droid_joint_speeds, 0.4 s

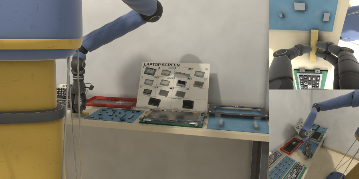R joints 72 37 -111 107 -63 -23 1, 603 -174 8, 1 0 -100, -91 42 0, 10, tips 0 -18 159, 15 15 160, -15 15 160. Torso joints 915. Base. Camera -1107 -269 442, 98 -12 -18, -12 -99 0

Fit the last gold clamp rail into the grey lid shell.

[0.07, 0.32, 0.02, 0.21, -0.05, 0.04, 0.30, 1.00, 0.000, 0.004, 0.000, 0.000, -0.003, -0.001, 0.000, -0.003, -0.001, 0.002, 0.000, 0.000, 0.000]
